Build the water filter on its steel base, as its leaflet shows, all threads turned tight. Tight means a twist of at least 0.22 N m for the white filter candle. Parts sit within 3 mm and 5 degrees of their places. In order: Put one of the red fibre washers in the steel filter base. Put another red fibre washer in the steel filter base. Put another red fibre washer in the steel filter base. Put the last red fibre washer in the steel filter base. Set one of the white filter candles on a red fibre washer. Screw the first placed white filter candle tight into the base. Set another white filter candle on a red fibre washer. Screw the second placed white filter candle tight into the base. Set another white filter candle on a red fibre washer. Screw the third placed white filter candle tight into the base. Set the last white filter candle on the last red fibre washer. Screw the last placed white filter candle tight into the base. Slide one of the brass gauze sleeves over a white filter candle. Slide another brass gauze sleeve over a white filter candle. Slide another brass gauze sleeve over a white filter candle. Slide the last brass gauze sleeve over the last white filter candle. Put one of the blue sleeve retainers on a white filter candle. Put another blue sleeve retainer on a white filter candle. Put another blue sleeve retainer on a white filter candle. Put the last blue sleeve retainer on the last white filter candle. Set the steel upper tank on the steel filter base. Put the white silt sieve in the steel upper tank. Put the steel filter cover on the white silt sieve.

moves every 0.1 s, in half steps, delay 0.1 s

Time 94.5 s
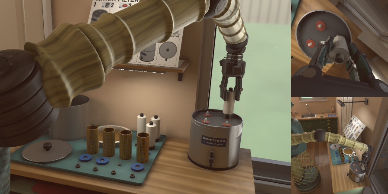C517 R587584551500600500600500502041e534490450

hold
hold
R498498499500500500500
hold
hold
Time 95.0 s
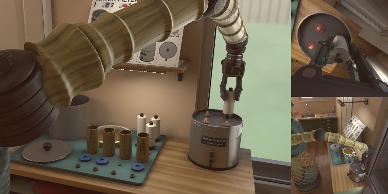C517 R587584551501600499600499498041e534490450

R497498501
R497498501500500500511
hold
hold
hold
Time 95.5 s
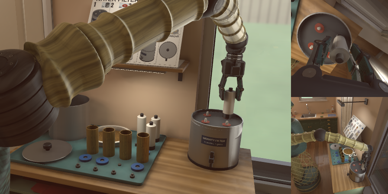C517 R587584551500600499600500498052e533490450

R498498499500492500500
R497498501502466501500
R495498502502436501500
R496500500500412500500
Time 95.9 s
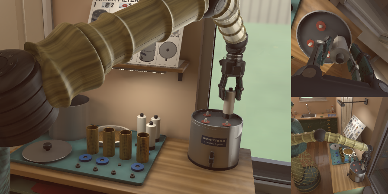C517 R587584551500600500597500524052e535490449

R497500501500400500500e519516487
R500500500500394500500
R501498498500392500500
R498498499500392500500e520516485
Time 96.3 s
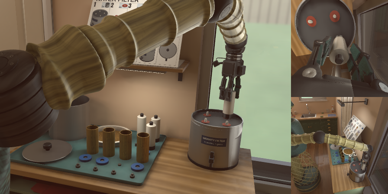C517 R587584551500600500550500586052e538493446

R497500501500394500500
R498500499500394500500
R498498499500392500500e517514488
R498498499500394500500
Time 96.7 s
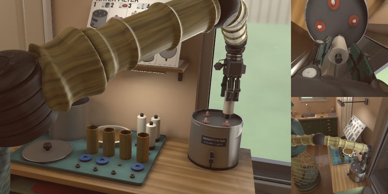C517 R587584551501600500461501592052e542496444

R500500500500398500500
R498500499500398500500e513516491
R498498499500398500500
R498498499500398500500
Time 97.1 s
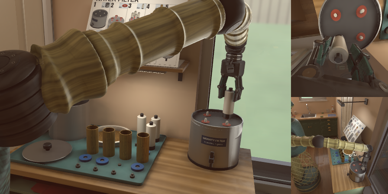C517 R587584551501600500412501547052e545500441

R500498500500398500500e510514492
R497500501500398500500
R498500499500398500500
R498500499500398500500e510516492
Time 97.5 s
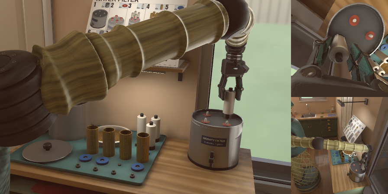C517 R587584551501600500408501461052e547502440

R498498499500398500500
R500500500500398500500
R497498501500398500500e508514493
R498498499500412500500
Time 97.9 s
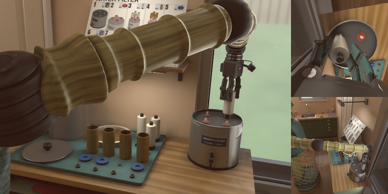C517 R587584552501600500453500412052e549506439

R498498499500440500500
R498500499500466500487
hold
hold
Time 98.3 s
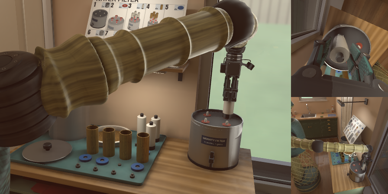C517 R587584551501600500482500402042e549507438

hold
R498498499500500500500
R498498499500500500496
hold
hold
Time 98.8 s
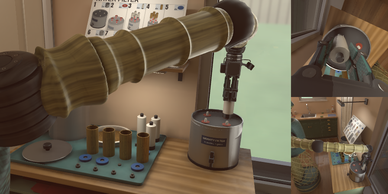C517 R587584551501600500482500402042e549506438

R498498499500526500500
R498498499500556500500
R498498499500580500500e497494501
R498498499501596498500
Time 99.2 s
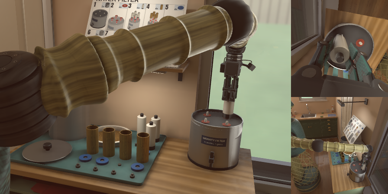C517 R587584552500600500448500415042e549505439

R498498499501604498500
R498498499500606500500e493488506
R496498498500606500500
R496498498500606500500
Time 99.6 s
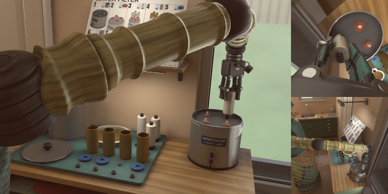C517 R587584552501600501402501478042e547502440

R496498498498604499500e490490508
R496498498498604499500
R494498499500606500500
R494498499500606500500
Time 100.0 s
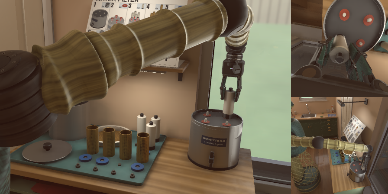C517 R587584552501600500417501555042e545499441

R494498499499604502500e489490510
R494498499499604502500
R494498499500604500500
R493498501500604500500e485486513
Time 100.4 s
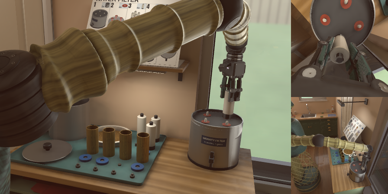C517 R587584551501600500491500600041e542496444

R493498501499606502500
R493498501499606502500
R493498501500604500500e486488511
R493498501500604500500
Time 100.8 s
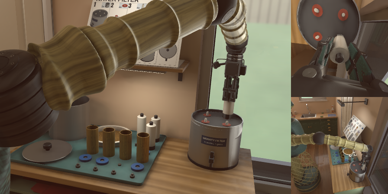C517 R587584551501600500557500582041e539493446

R492498503500604500500
R492498503500600500500
R494498504500580500500e486492511
R494498504500552500500
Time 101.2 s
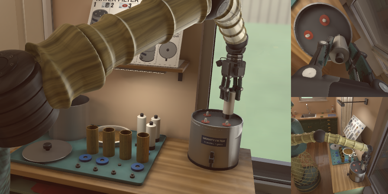C517 R587584551501600500597499524041e535491449

R494498504500526500500
hold
hold
R497498501500500500500
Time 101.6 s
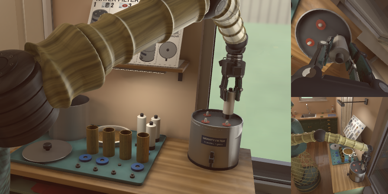C517 R587584551501600499599499513041e534491449

hold
hold
hold
R498498499
hold
hold
hold
R497498501500500500511
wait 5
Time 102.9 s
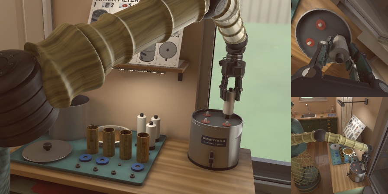C517 R587584551501600499599499513046e534491450

hold
hold
hold
R497498501502478501500
R495498502502446501500
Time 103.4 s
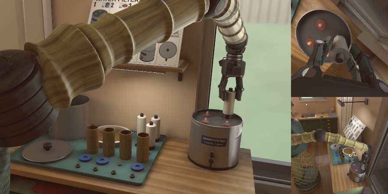C517 R587584551501600499599499515052e535491449

R496498500500420500500
R498500499500404500500e519514487
R497500501500396500500
R500500500500394500500
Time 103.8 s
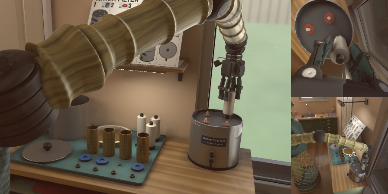C517 R587584551501600500563500578052e538493446

R498498499500394500500e518516489
R498498499500394500500
R498498499500394500500e518518489
R498498499500394500500
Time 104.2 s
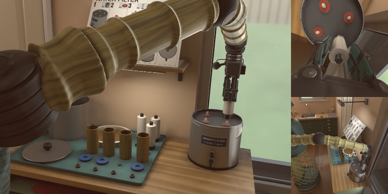C517 R587584551501600500496500600052e542496444

R500500500500394500500
R500500500500396500500e513516491
R497500501500398500500
R498498499500398500500
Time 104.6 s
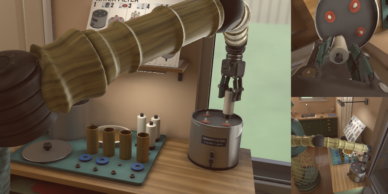C517 R587584551501600500419501559052e545499442

R498498499500398500500e511516490
R498500499500398500500
R498500499500398500500
R497498501500398500500e510514492
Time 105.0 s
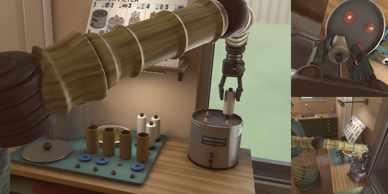C517 R587584551501600500400501494052e547502440

R498498499500400500500
R500500500500412500500
R498500499500438500500
R497498501500466500487
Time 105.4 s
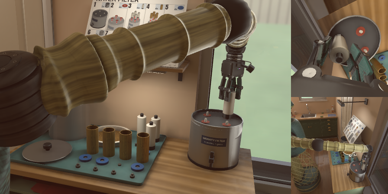C517 R587585551500600500427500431052e548505439

R498496499501486498500
R498498499
hold
hold
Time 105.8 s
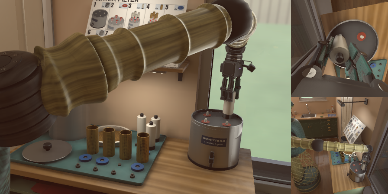C517 R587584551501600500435501424042e548504439

R498498499500502500497
hold
hold
R498498499500526500500
R498498499500556500500e499500502
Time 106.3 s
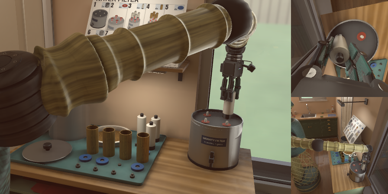C517 R587584551501600500432501426042e548504439

R496498498500580500500
R496498498500596500500
R496498498500602500500
R496498500500602500500e492490507
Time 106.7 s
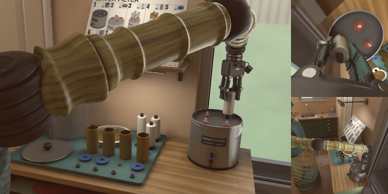C517 R587584551501600500400501491042e547502440

R496498500500602500500
R496498498500602500500
R496498500500602500500
R496498500499606502500e489490510
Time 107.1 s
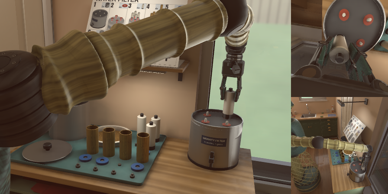C517 R587584551501600500417501556041e544499442

R496498500499606502500
R496498500500606500500
R496498500500606500500e487488509
R495498502500606500500
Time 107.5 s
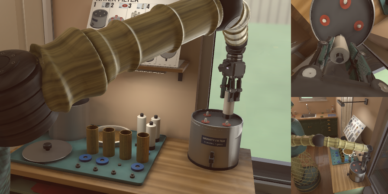C517 R587585551501600500483500599041e542496444

R495498502500602500500
R495498502500596500500e486488511
R495498502500582500500
R495498502500566500500
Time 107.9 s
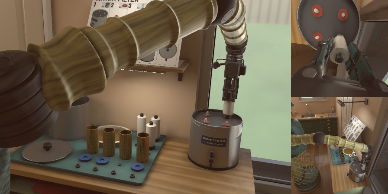C517 R587585551501600500561500579041e539493446

R495498502500542500500
R495498502500518500500
hold
hold
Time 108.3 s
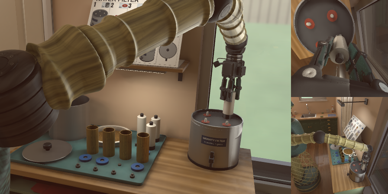C517 R587585551501600499575500566041e537492447

R495498502500510500500
R495498502500520500500
R495498502502516501500
hold
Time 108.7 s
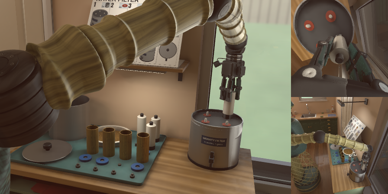C517 R587585551501600499581499559042e537492448

hold
R496498500500512500500
R496498500500524500500e501500498
R495498502499518502500
